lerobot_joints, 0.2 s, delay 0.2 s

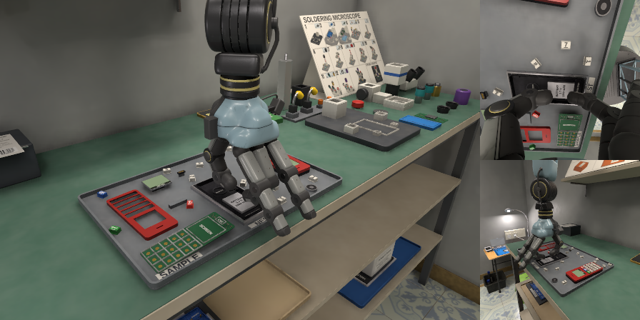R joints 48 74 3 111 27 -6 126, 407 -353 27, 0 0 -100, -94 35 0, 24, tips 0 -25 158, 30 124 157, 0 22 160, -30 125 157. Torso joints 851. Camera 170 102 345, 41 -80 -44, -89 -46 0
{"j1.pos": 48.3, "j2.pos": 74.2, "j3.pos": 2.8, "j4.pos": 110.9, "j5.pos": 26.9, "j6.pos": -5.7, "j7.pos": 126.1, "grip.pos": 16, "thumb_x.pos": 0.0, "thumb_y.pos": -24.8, "thumb_z.pos": 157.5, "index_x.pos": 30.3, "index_y.pos": 124.3, "index_z.pos": 157.4, "middle_x.pos": 0.0, "middle_y.pos": 22.5, "middle_z.pos": 160.0, "ring_x.pos": -30.3, "ring_y.pos": 124.6, "ring_z.pos": 157.1, "t1.pos": 851.4}

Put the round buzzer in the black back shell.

{"j1.pos": 51.8, "j2.pos": 71.9, "j3.pos": 1.2, "j4.pos": 111.9, "j5.pos": 14.6, "j6.pos": -4.1, "j7.pos": 113.2, "grip.pos": 14, "thumb_x.pos": 0.0, "thumb_y.pos": -23.1, "thumb_z.pos": 157.6, "index_x.pos": 30.3, "index_y.pos": 123.0, "index_z.pos": 157.7, "middle_x.pos": 0.0, "middle_y.pos": 20.7, "middle_z.pos": 160.0, "ring_x.pos": -30.3, "ring_y.pos": 123.8, "ring_z.pos": 157.4, "t1.pos": 851.3}
